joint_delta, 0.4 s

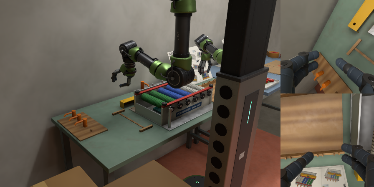R joints 21 -12 114 -37 -86 -114, 363 -399 164, 0 0 -100, 0 100 0, 53, tips 0 -35 145, 12 35 147, -12 35 147. L joints 6 -9 117 9 -105 22, 493 259 207, 64 16 -75, -65 -42 -64, 32, tips 0 25 145, 12 -23 146, -12 -24 147. Torso joints 772. Base. Camera -658 1058 719, 71 -59 -39, -64 -76 0

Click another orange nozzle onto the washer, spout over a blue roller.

R500500500500500500501t500500500 L594585320232489182501t500500499i500500500m500500500 B500500500
